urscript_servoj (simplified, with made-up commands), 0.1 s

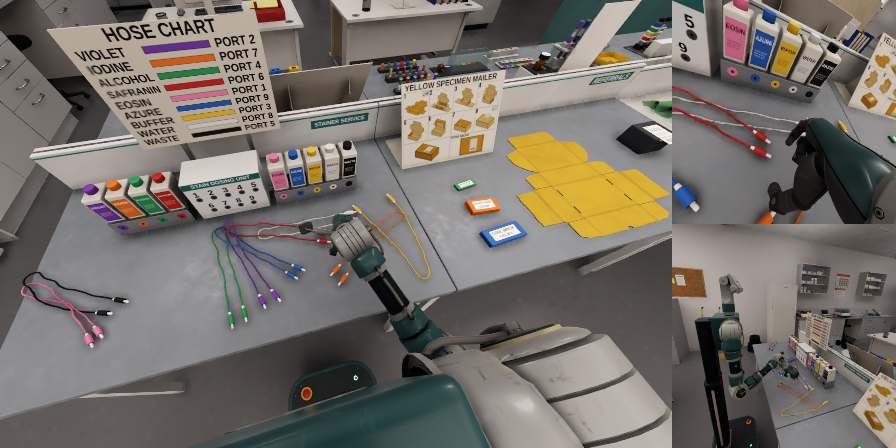R joints -1 12 -18 117 -6 -78 48, 475 -107 882, 7 20 -98, 92 -39 -1, 40, tips 15 9 117, 15 85 117, 7 44 74, -10 40 66, -21 39 60. Torso joints 802. Base. Head -15 56. Camera 120 -21 1512, 54 -14 -83, -26 -97 0
servoj([-0.0108, 0.2154, -0.3075, 2.0409, -0.0998, -1.3661, 0.8371])
rq_move(148)
set_thumb([0.015, 0.009, 0.117])
set_index([0.015, 0.085, 0.117])
set_middle([0.007, 0.044, 0.074])
set_ring([-0.010, 0.040, 0.066])
set_little([-0.021, 0.039, 0.060])
set_torso([0.802])
set_base([0.000, 0.000, 0.0000])
set_head([-0.2618, 0.9784])

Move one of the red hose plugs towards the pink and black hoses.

servoj([0.0046, 0.2057, -0.3429, 2.0028, -0.1240, -1.3487, 0.8668])
rq_move(147)
set_thumb([0.015, 0.009, 0.116])
set_index([0.015, 0.085, 0.118])
set_middle([0.007, 0.044, 0.075])
set_base([0.000, 0.000, 0.0001])
